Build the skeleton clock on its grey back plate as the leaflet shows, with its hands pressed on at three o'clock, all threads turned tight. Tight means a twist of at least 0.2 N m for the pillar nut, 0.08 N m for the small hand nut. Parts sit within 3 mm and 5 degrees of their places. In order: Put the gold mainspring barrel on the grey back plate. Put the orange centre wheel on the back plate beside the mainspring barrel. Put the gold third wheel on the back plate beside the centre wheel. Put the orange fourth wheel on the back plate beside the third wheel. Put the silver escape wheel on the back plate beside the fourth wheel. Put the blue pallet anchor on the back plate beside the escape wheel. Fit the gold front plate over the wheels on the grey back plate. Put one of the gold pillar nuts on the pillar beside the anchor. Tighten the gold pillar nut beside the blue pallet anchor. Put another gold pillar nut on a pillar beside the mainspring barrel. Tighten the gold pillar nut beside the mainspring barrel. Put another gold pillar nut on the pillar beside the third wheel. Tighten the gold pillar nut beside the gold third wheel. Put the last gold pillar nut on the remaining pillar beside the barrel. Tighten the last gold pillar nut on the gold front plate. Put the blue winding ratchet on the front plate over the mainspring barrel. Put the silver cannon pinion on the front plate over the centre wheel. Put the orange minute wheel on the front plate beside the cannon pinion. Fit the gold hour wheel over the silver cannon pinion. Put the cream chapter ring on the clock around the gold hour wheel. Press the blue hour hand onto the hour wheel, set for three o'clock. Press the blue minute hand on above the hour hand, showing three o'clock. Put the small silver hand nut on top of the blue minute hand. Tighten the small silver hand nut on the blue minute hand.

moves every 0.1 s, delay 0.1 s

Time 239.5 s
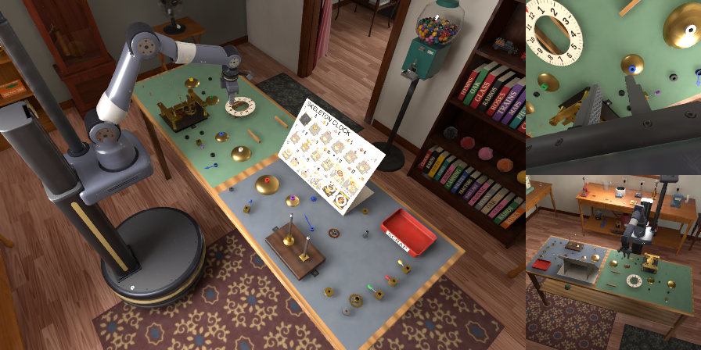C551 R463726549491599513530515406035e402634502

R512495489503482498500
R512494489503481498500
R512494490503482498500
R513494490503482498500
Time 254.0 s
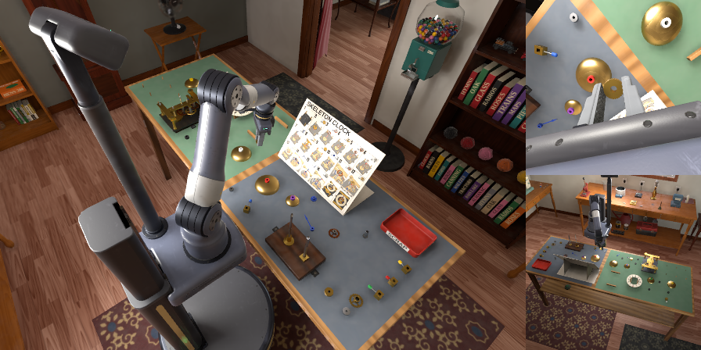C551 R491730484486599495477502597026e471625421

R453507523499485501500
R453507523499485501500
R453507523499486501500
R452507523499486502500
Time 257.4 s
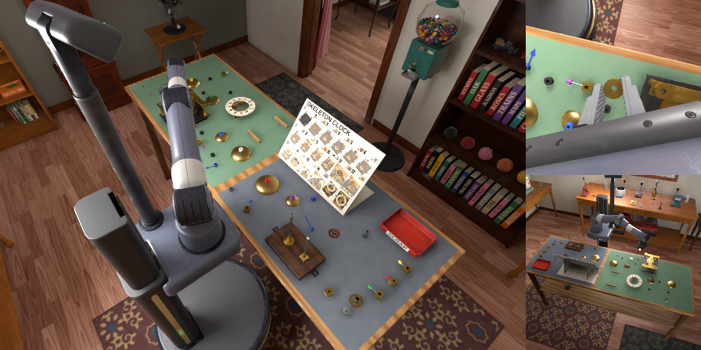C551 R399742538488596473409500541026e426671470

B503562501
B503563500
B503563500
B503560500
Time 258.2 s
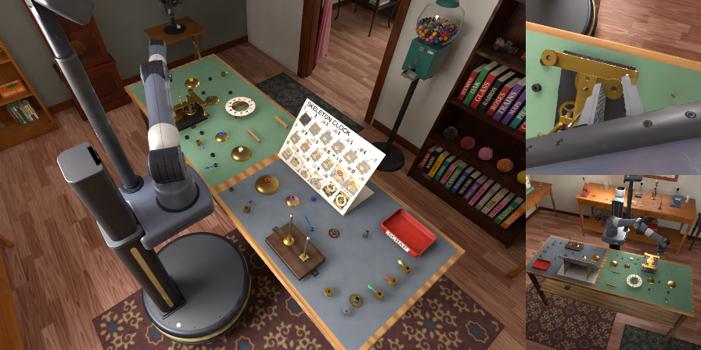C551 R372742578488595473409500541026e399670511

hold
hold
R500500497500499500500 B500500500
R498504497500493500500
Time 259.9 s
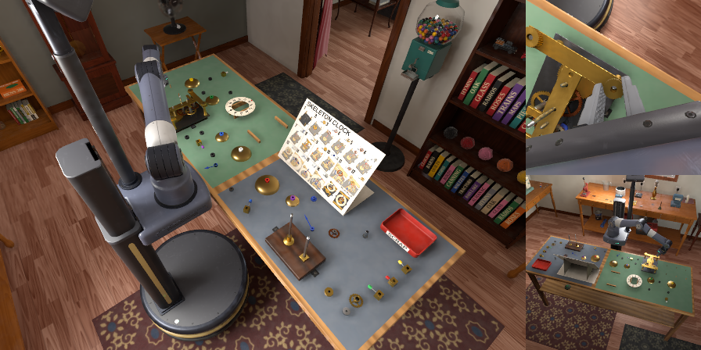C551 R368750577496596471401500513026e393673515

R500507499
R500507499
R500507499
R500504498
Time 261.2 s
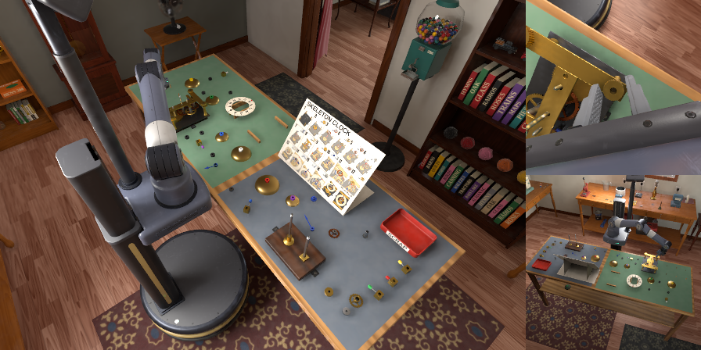C551 R368754578496596472401500513035e393673516

R500500500513499499500
R501501500513499498500
R500501500514500498500
R500500501513498499500
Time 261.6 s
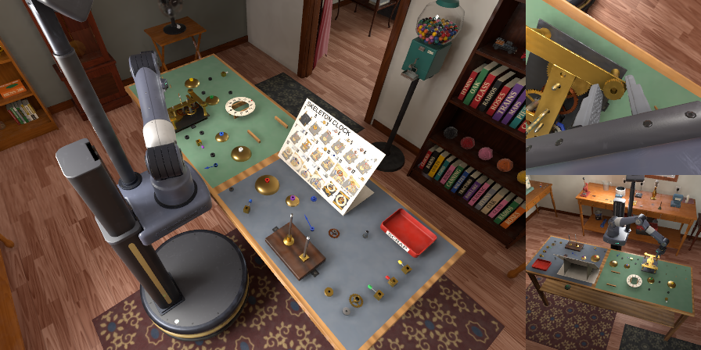C551 R368754578499600491401500512035e392662510

R501500501508488500500
R501501500503483500481
R500501499501507500500
R500500499500536500500
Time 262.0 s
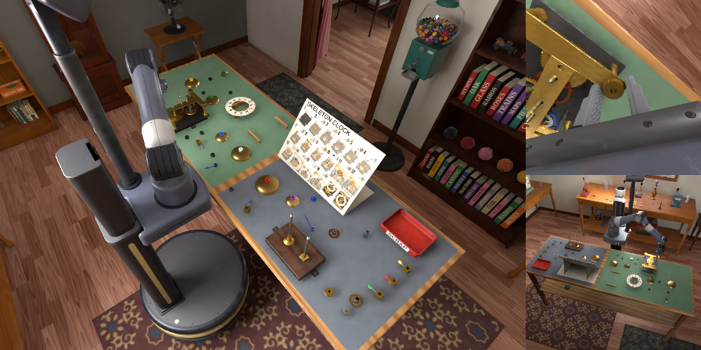C551 R368754579499600501400499499029e392656507

R500500499499552500500
R500500499500554500500
R500500499500555501500
R500500499500555501500
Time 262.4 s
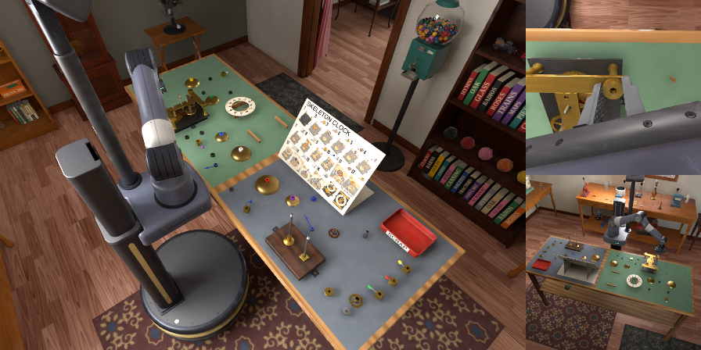C551 R368754579500600501425499567026e392656507

R500500499500556501500
R500500499500555501500
R500500499500555501500
R500500499500555501500
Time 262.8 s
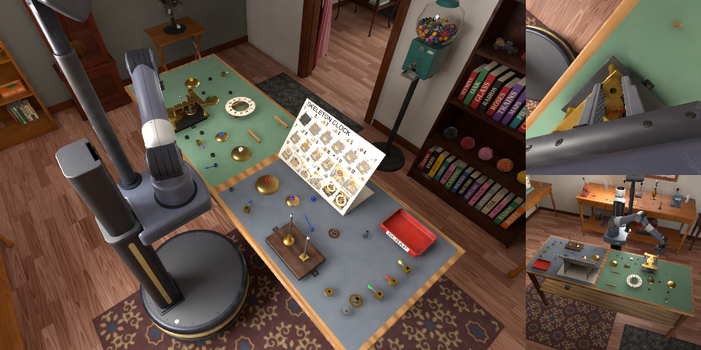C551 R368754579499600500498500600026e392656507

R500500499500555500500
R500500499500555500500
R500500499500554501500
R500500499500554501500
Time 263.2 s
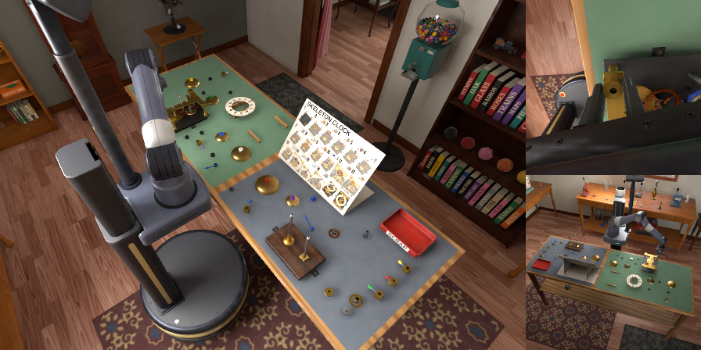C551 R368754578500600500571500570026e392656507

R500499499500555501500
R500499499500556501500
R500499499500555501500
R500499499500555501500
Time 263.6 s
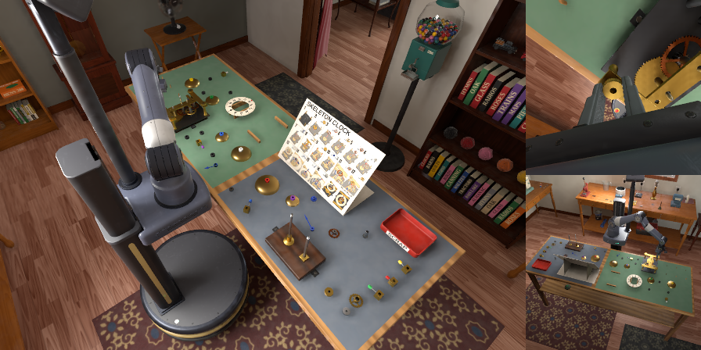C551 R368754578500600501600500496026e392656507

R500499500500555501500
R500499499500555501500
R500499499501555501500
R500499499501556501500
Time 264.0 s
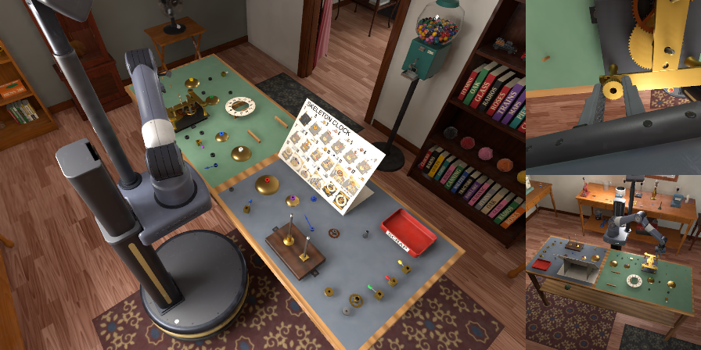C551 R368754578500600501566501425026e392656507

R500499499500555501500
R500499499500554501500
R500499499500555501500
R501499499500548500510
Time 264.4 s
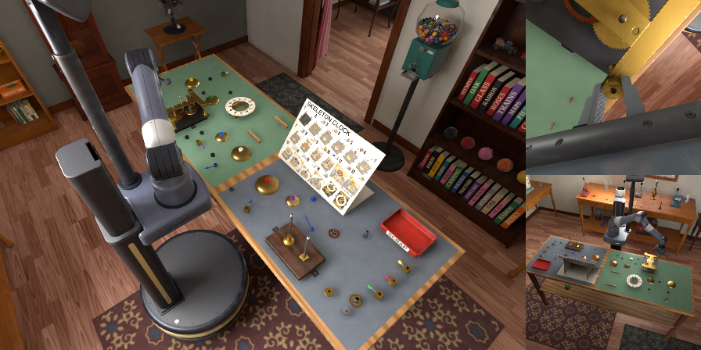C551 R368754579499600501491501400026e392656507

R501499499500511500508
R500500499500469500500
R500501499500449500500
R500501499501445500500
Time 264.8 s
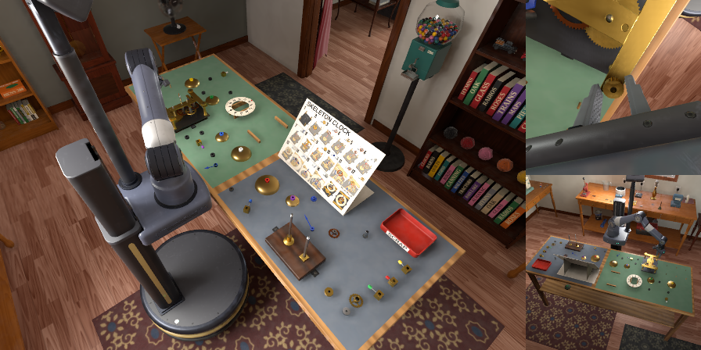C551 R368754579500600501493501400034e392656507

R501501499501444500500
R501501499500445499500
R501501499500446499500
R500500499500446500500
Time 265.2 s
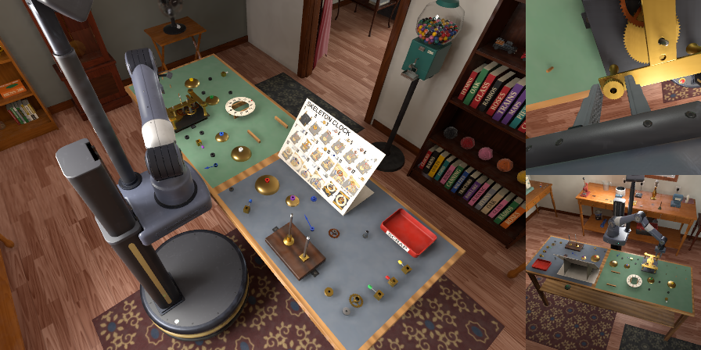C551 R368754579500600501568501427034e392656507

R500500499500445500500
R500500499500446500500
R500501499500445499500
R501500499500444499500
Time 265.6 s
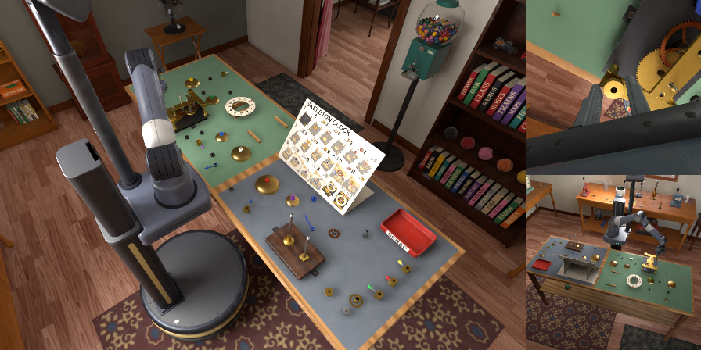C551 R368754579499600501600501499034e392656507

R501500499500445500500
R501500499500445500500
R500501499500446500500
R500501499500445500500
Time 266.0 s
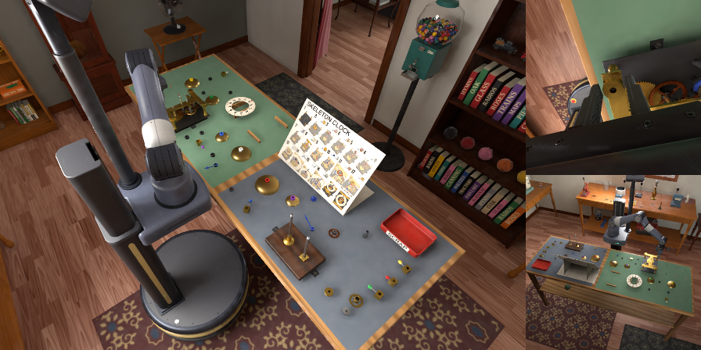C551 R368754579499600501569500572034e392656507

R500500499501445500500
R501500499501445500500
R501500499500446499500
R501501499500446499500
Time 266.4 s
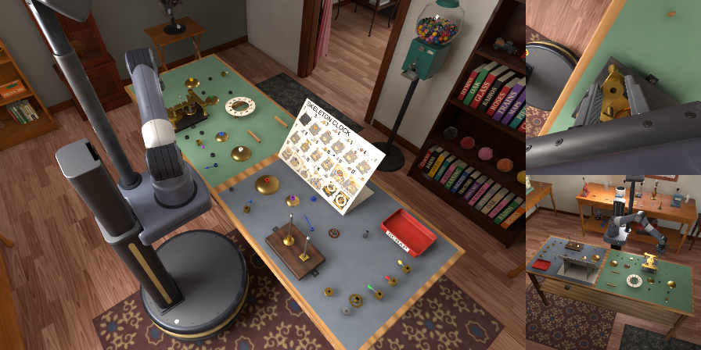C551 R368754579499600501494499600034e392655507

R500501499500446500500
R500500499500445500500
R500500499501444500500
R500501499501445500500
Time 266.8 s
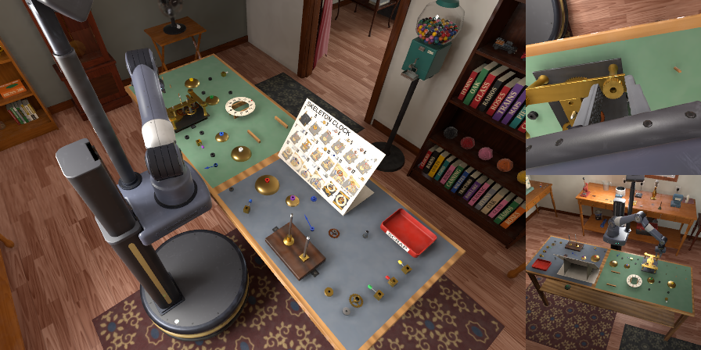C551 R368754579500600500424500565034e392656507

R500501499500445500500
R501500499500450500500
R501500499500468500500
hold
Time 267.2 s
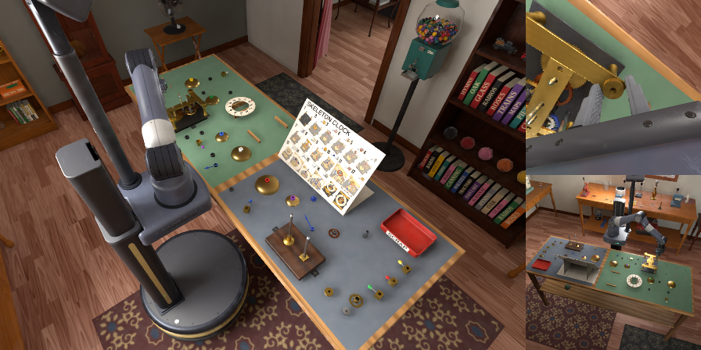C551 R368754579499600500400499495034e392656507

R500501499501498500500
hold
R500500499500500500500
hold
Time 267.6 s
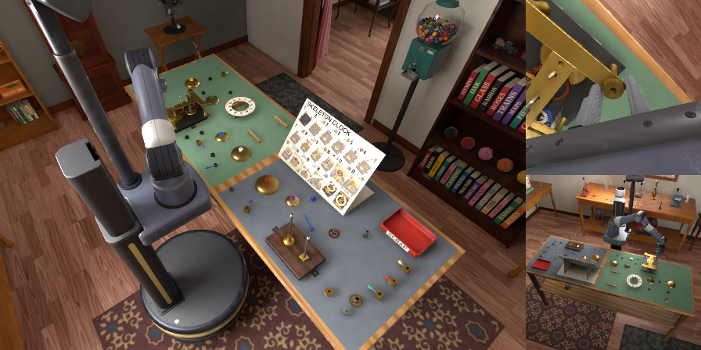C551 R368754578499600501400500490034e392655507

hold
R501500499500523500482
R501500499500546500500
R500500499500554500500
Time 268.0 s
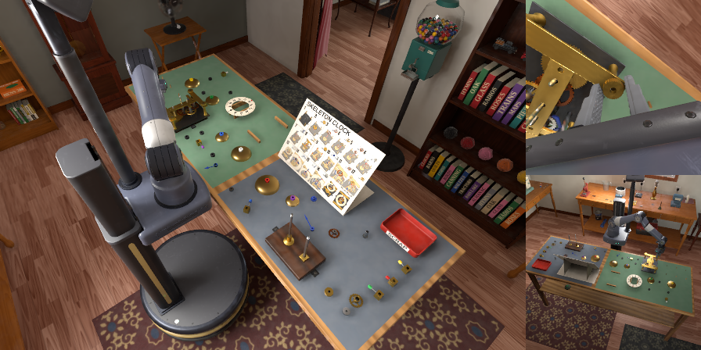C551 R368754578500600501401500513028e392656507

R500500499500554500500
R500500499500554501500
R500500499500554501500
R500500499500555500500
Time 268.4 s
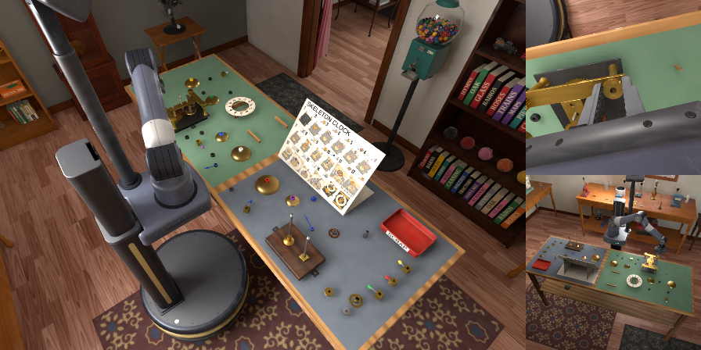C551 R368754578499600500441499580026e392656507

R500500499500556500500
R500500499500555501500
R500500499500555501500
R500500499500555501500
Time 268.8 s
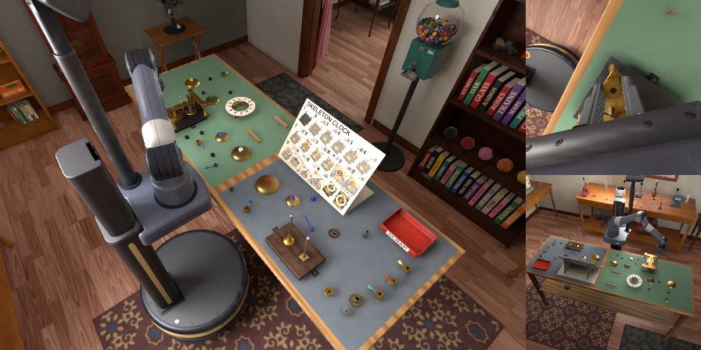C551 R368754579499600501518500598026e392656507

R500500499500556500500
R500500499500554500500
R500500499500555501500
R500500499500555501500
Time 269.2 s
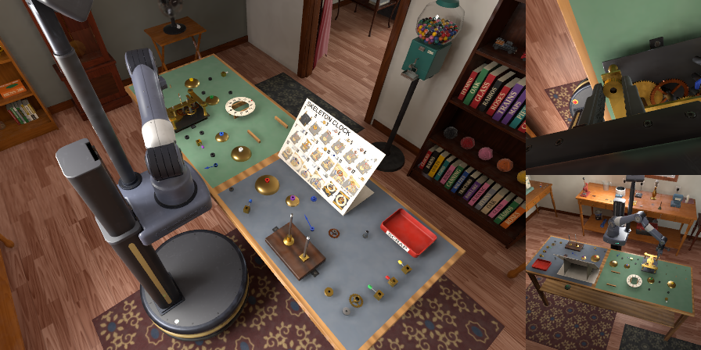C551 R368754579500600501584500554026e392656507

R500500499500555501500
R500500499500554501500
R500500499500555501500
R500500499500554501500
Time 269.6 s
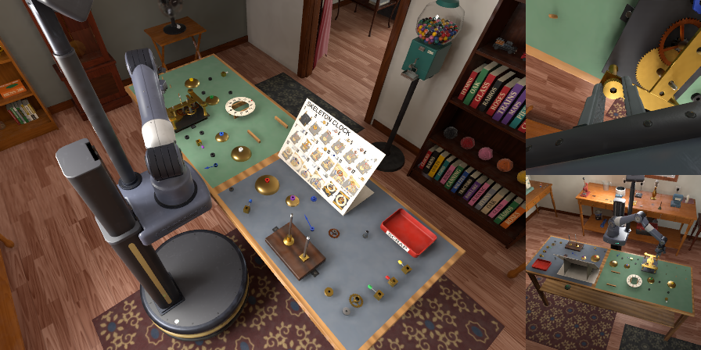C551 R368754579500600500597500476026e392656507

R500500499501556501500
R500500499501555501500
R500500499500554501500
R500500499500554501500
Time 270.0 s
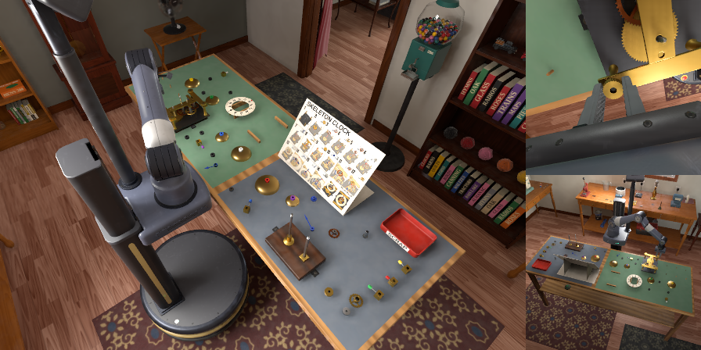C551 R368754579500600501549500413026e392656507

R500500499501555501500
R500500499501556501500
R500500499501547501510
R500500499500509500508
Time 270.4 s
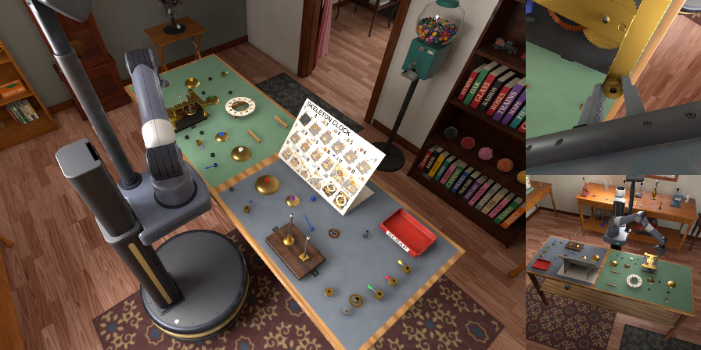C551 R368754579499600501470500404026e392656507

R500500499500468500500
R500500499501449500500
R501500499501445500500
R501500499500446499500
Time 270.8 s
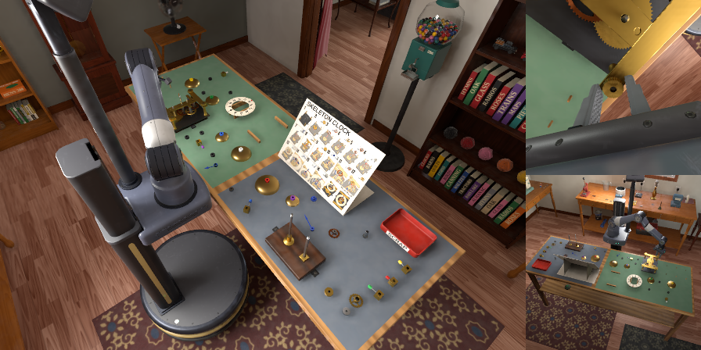C551 R368754579499600501514501401034e392655507

R501501499500446499500
R500501499500445500500
R500500499500445500500
R501500499500444500500
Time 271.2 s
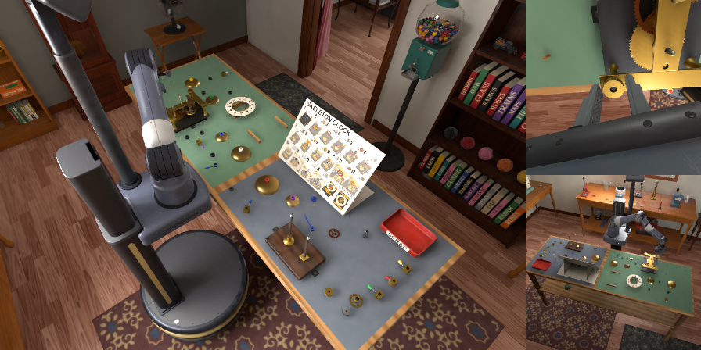C551 R368754579499600501581501442034e392656507

R501501499500445500500
R500501499500445500500
R500500499501445499500
R500500499501445499500
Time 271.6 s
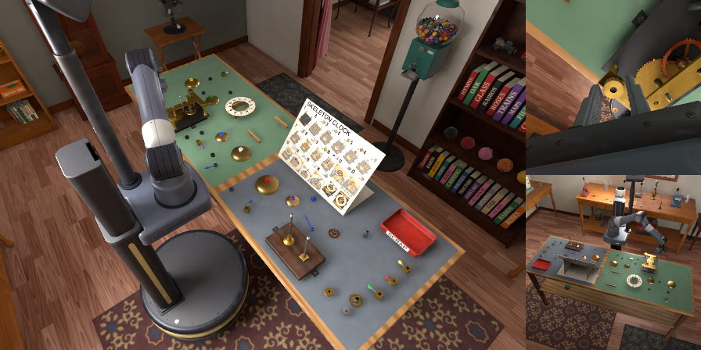C551 R368754579499600501598501520034e392656507

R501500499500446500500
R501501499500446500500
R501501499500445500500
R500500499500445499500
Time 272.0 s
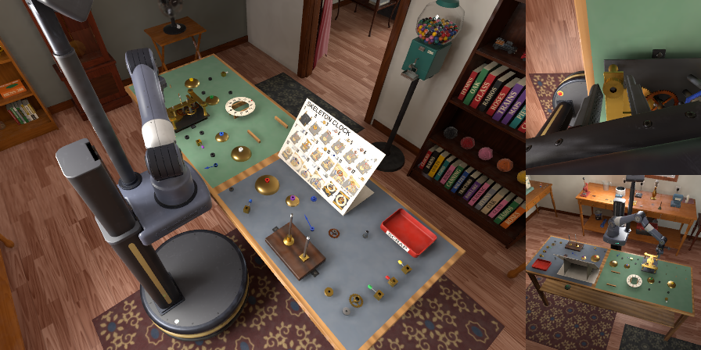C551 R368754578499600501553500585034e392655507

R500500499500445499500
R500500499500446500500
R500501499501446500500
R501501500501445500500
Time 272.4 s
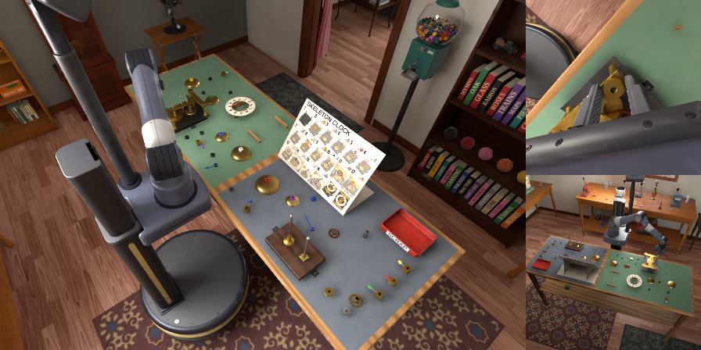C551 R368754578499600500475500597034e392656507

R501500499500444500500
R501500499500445499500
R500500499500445500500
R500500499500445500500
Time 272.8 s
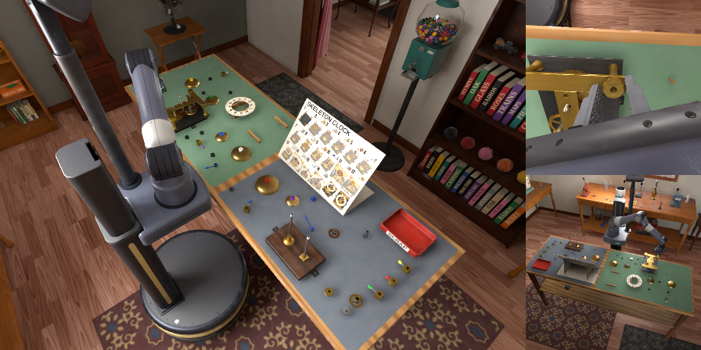C551 R368754578500600501412500547034e392656507

R501501499501453500482
R500501499501490500500
R500500499500532500500
R500500499500551500500
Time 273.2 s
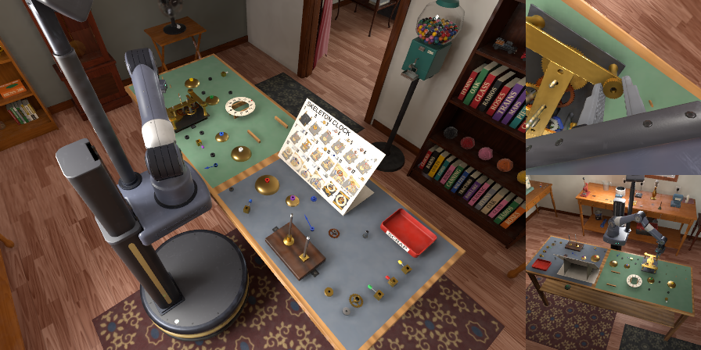C551 R368754578500600501401499513026e392655507

R500500499500555500500
R500500499500555501500
R500500499500555501500
R500500499500555501500
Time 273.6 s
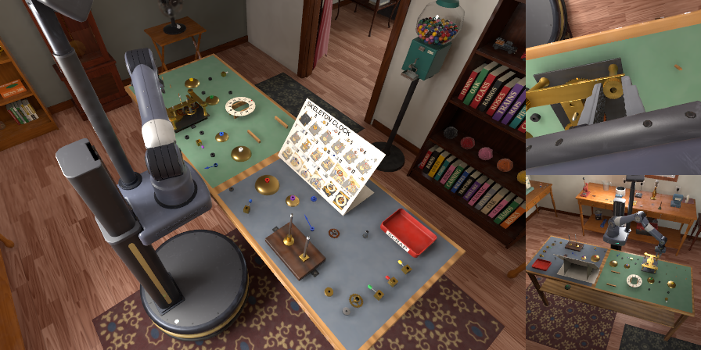C551 R368754578500600501441499581026e392656507

R500500499500555501500
R500500499500555501500
R500500499500556501500
R500500499500555501500
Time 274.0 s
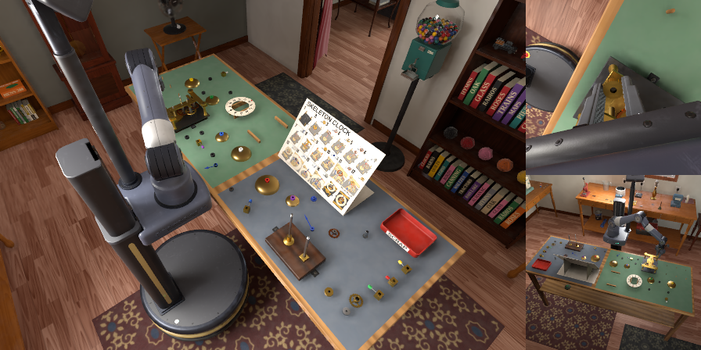C551 R368754579499600500518500598026e392656507

R500500499500555500500
R500500499500555500500
R500500499500554501500
R500500499500555501500
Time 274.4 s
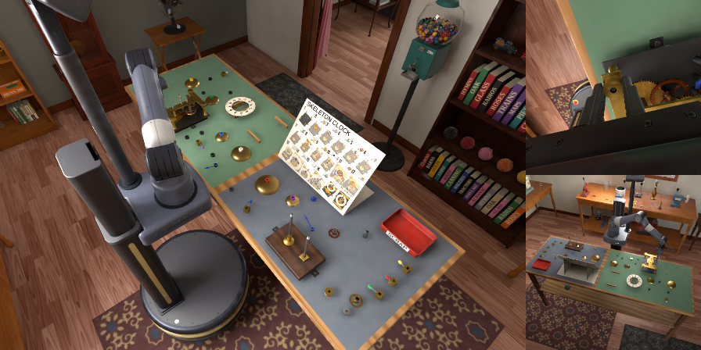C551 R368754579500600501584500554026e392656507

R500500499500555501500
R500500499500555501500
R500500499500555501500
R500500499500555501500
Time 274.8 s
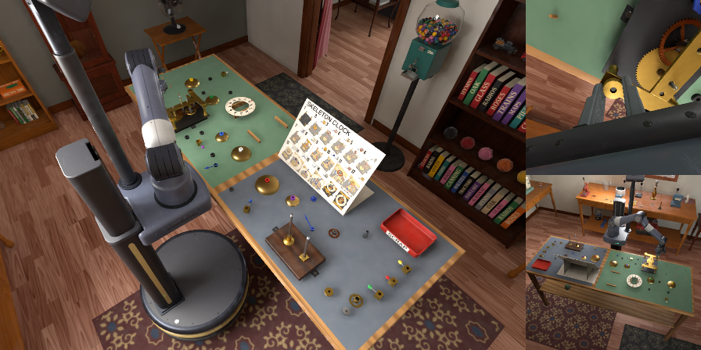C551 R368754579500600501597500475026e392656507

R500499499500554501500
R500499499500555501500
R500499499501556501500
R500499499501555501500
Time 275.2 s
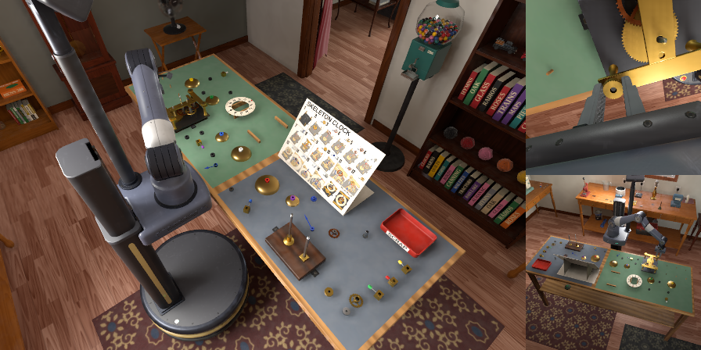C551 R368754579500600500549500413026e392656507

R500499499501555501500
R500499499500555501500
R500499499500552501500
R500499499500533500500
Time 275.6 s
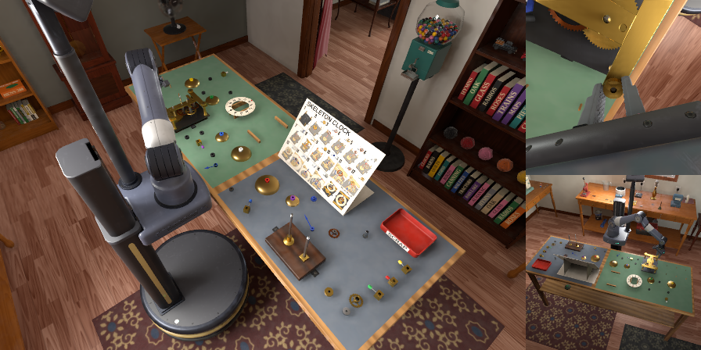C551 R368754578500600500471500404026e392656507

R500499499500512500500
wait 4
R500498499
hold
hold
R499498499501477500510
